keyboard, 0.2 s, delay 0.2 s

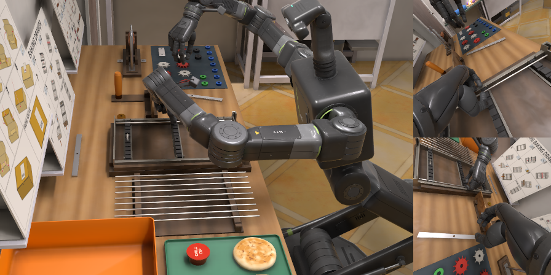R -36 832 1794, 0 100 0, -54 0 -84, 22, tips 15 28 124, 24 65 125, 6 65 125, -10 40 66, -21 40 59. L -58 935 1553, 18 98 2, 7 1 -100, 5, tips 17 -33 107, 18 -62 108, 7 -43 74, -10 -40 66, -22 -39 59. Base. Camera 1803, 3 54 84, 100 -5 0

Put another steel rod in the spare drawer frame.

L> d4 s43 i1
